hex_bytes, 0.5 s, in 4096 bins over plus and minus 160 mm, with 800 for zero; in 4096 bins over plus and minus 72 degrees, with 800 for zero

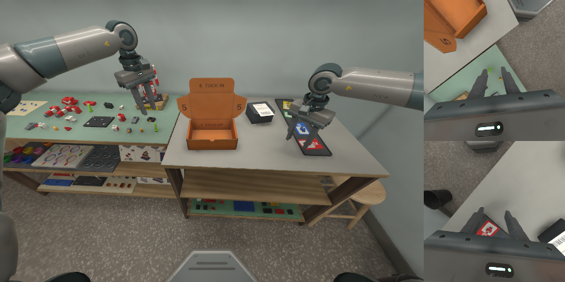R 356 421 416, 10 99 -1, -55 7 83, 62. L -274 337 530, 0 100 0, -50 0 -86, 40. Base. Head 0 45. Camera 499, 0 71 71, 100 0 0

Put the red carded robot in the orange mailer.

59E5F28E77C687CB148408097FD7FC800800800AFF800800800800800
